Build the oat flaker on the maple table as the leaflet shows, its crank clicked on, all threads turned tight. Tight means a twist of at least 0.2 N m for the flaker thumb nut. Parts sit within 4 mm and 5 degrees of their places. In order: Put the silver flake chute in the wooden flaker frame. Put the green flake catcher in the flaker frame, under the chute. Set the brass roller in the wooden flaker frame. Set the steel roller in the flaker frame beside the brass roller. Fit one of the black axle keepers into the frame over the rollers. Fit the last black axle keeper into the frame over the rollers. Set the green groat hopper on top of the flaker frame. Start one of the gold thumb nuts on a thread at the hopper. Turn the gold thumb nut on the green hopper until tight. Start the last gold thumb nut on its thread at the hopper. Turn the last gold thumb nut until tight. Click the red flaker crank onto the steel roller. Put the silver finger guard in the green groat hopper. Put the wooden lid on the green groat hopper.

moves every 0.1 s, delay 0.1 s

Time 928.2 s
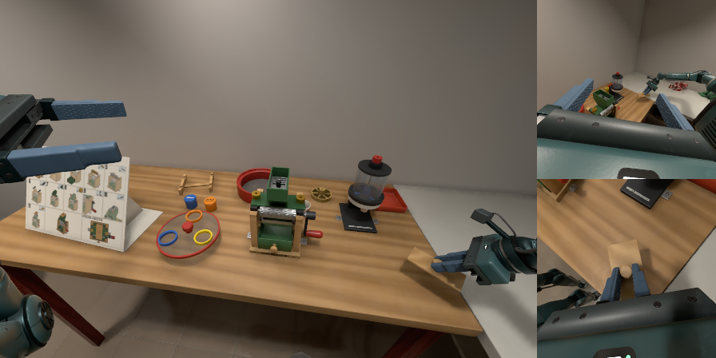C534 R600614325461582542575501566020e631555228 L453521307590507543542512410110e398592279

R467460518496504502500
R467461519496504502500
R467462518496504502500
R467461518497504502500e492497533
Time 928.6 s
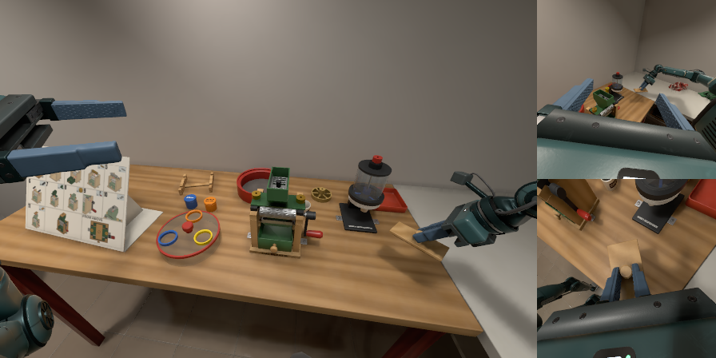C534 R586596333462584539578507562020e630556237 L453521307590507543542512410110e398592279

R468461518497504501500
R468462517496504502500
R467462517496504502500
R467462518497504502500
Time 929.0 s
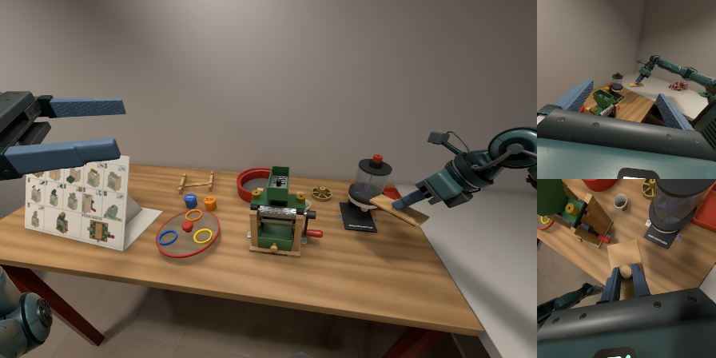C534 R572578340462585537582513556020e625554253 L453520307590507543542512410110e397591279

R466461518497505502500
R464464517497506501500
R461467516498507500500
R458474515499510499500
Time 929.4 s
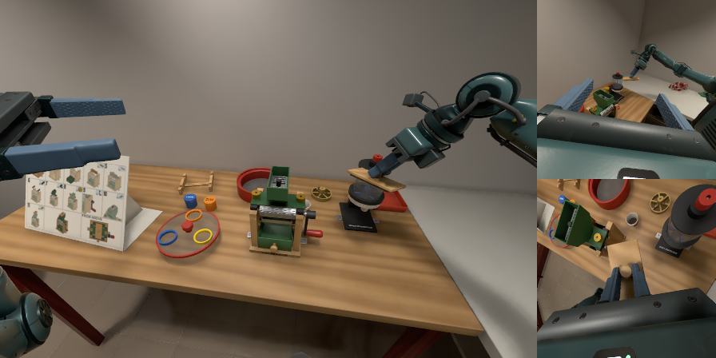C534 R556562348464586536586517548020e616548270 L453521307590507543542512410110e397591279

R454480513500512499500
R452487511502514498500
R450494508503516496500
R450500505504517495500
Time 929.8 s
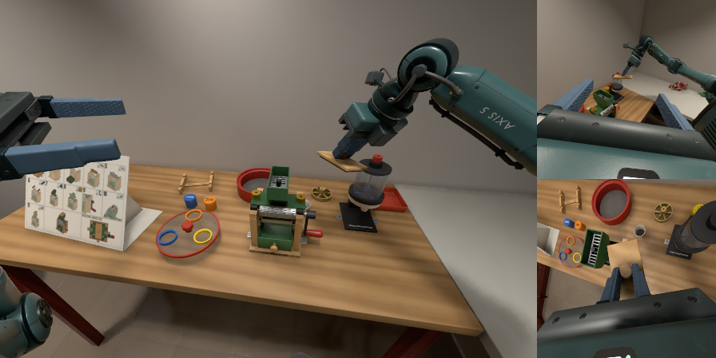C534 R538554353472587541593515533020e602540283 L453521307590507543542512410110e397592279

R450504503505518495500
R451507501505518495500
R453508499505518495500
R460511498504516496500
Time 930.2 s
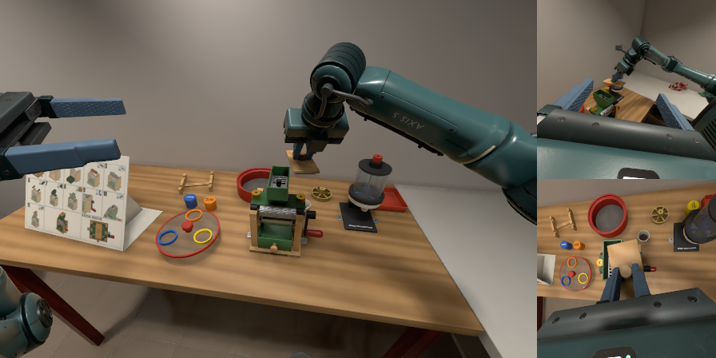C534 R513556354494584553600505505020e584535293 L453521307590507543542512410110e397591279

R468515498503513497500
R483518499502507498500
R495517499
R500512500
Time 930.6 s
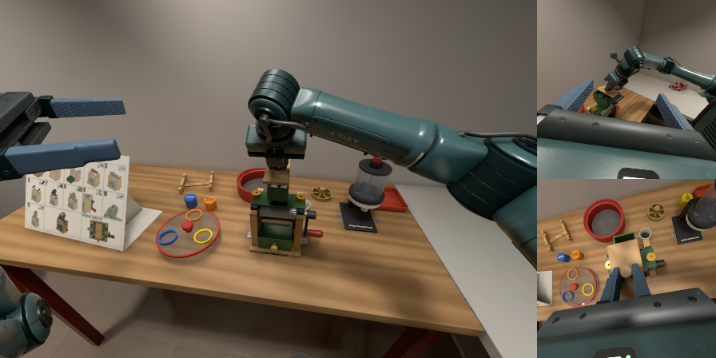C534 R502562353506582557599501489020e568534298 L453521307590507543542512410110e398591279

R501505500
R500501500
hold
hold
hold
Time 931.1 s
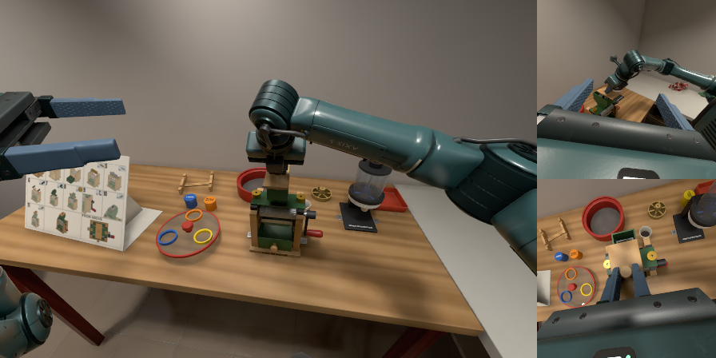C534 R502565353505582557599501489020e569536298 L453521307590507543542512410110e397591279

hold
R501501507499501503500
R503502514498501506500
R504502518497501507500
R503503518497501507500
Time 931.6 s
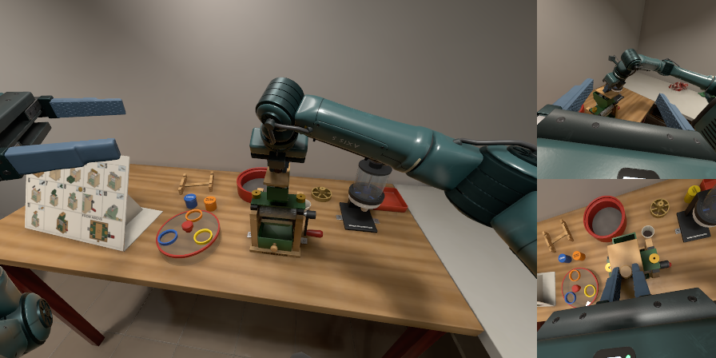C534 R503566358501584555599506488020e569537298 L453521307590507543542512410110e397592279

R502504514498500506500
R502505510499500504500
R502507506
R500508502
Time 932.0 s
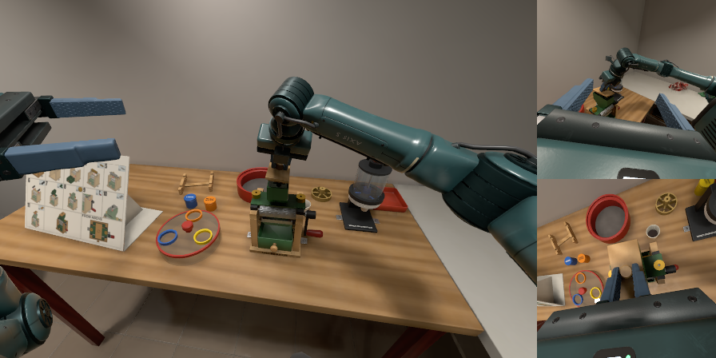C534 R504568363495585552598514487020e570539298 L453521307590507543542512410110e397592279

R500506501500500500500
R501503500
R503502502
R504501503500500499500
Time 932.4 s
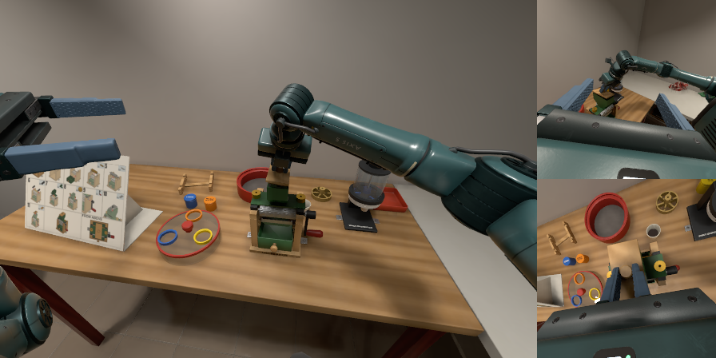C534 R504570364495585552598514487020e570541298 L453521307590507543542512410110e397592279

R502502502501500495500
R500504501503500490500
R499504500504500490500
R498503500503500494500
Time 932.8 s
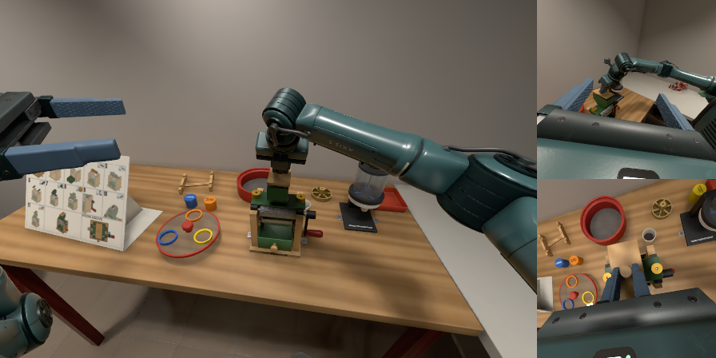C534 R504571364503584554599504488020e568540298 L453521307590507543542512410110e398592280

R498503500501500497500
R499502500
hold
hold
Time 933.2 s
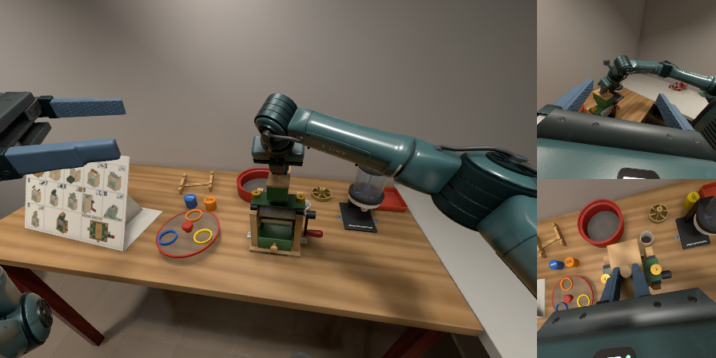C534 R504572364507583556599500488020e566539299 L453521307590507543542512410110e397592280

R500501500500500500522
hold
hold
hold
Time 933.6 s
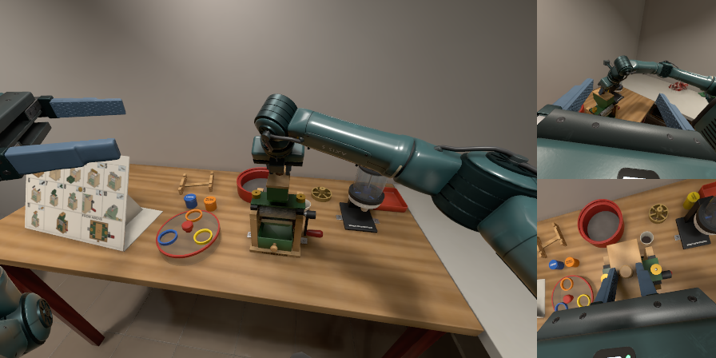C534 R504572364507582556599501488037e566539298 L453521307590507543542512410110e397592279

hold
hold
R499495499
R499485496
R499474495
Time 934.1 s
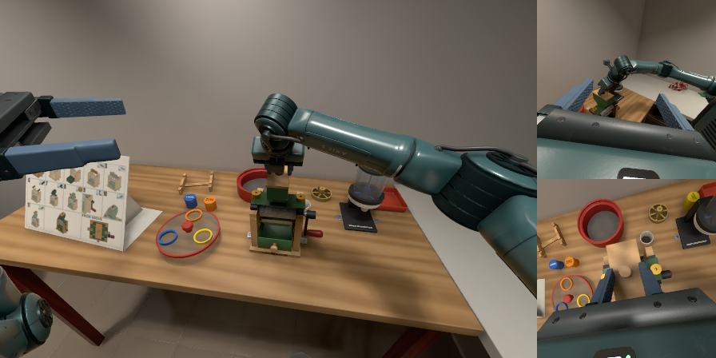C534 R504572364507583556599500488042e566539298 L453521307590507543542512410110e397592279

R500465496
R503463492
R510463484
R519474475
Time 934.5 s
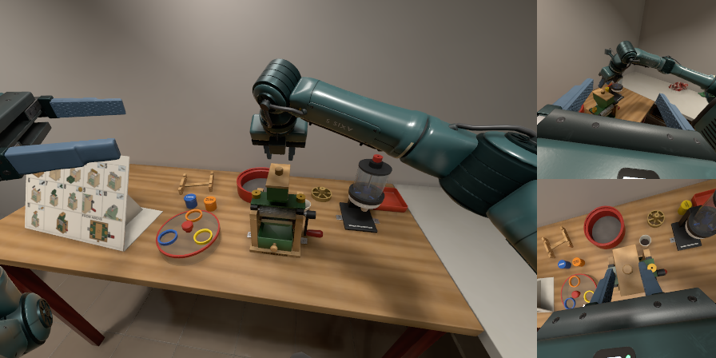C534 R504558361507582556599500488042e566532298 L453521307590507543542512410110e398592279

R526488467
R525498468
R519501476
R510501486499500500500
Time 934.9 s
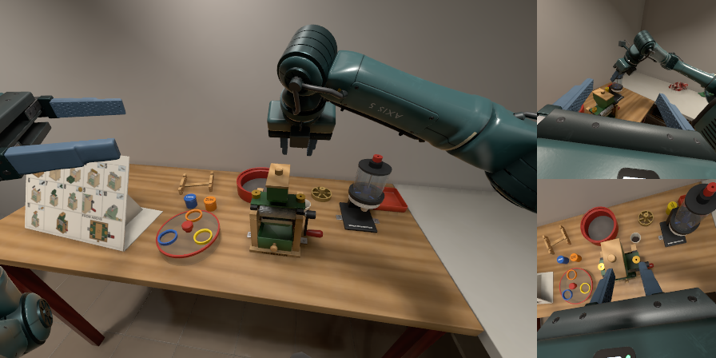C534 R514550348507582557599501488042e578529295 L453520307590507543542512410110e397592279

R503501494
R501501499
hold
hold
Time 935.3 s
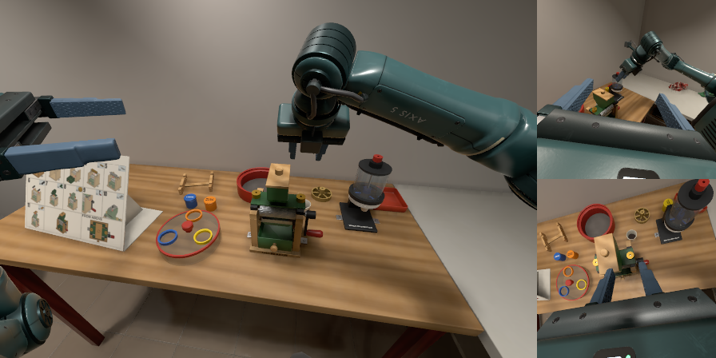C534 R516550345506582556599501488042e581530293 L453521307590507543542512410110e397592279

hold
hold
hold
hold
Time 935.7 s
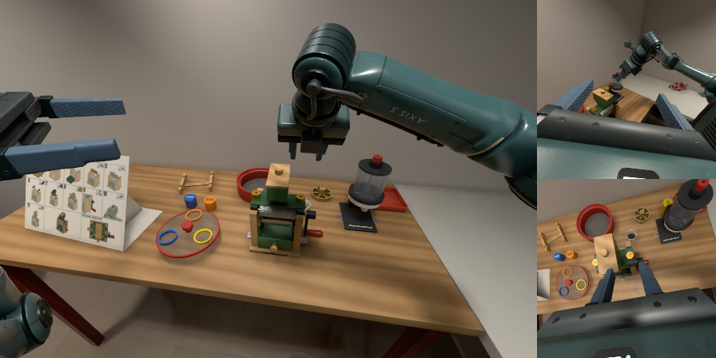C534 R516551345507583556599500488042e581530293 L453521307590507543542512410110e397592279

hold
hold
hold
hold
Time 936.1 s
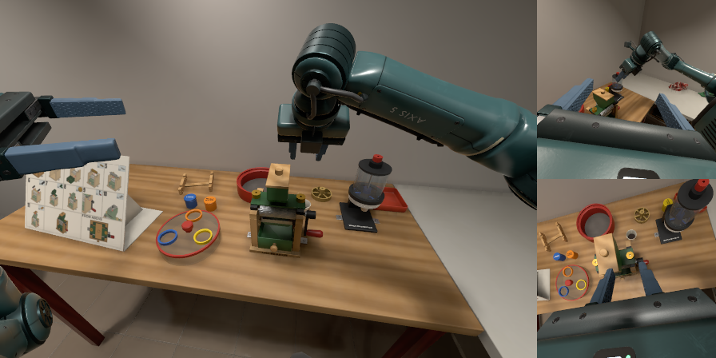C534 R516551345507583556599500488042e581530293 L453521307590507543542512410110e397592279

done
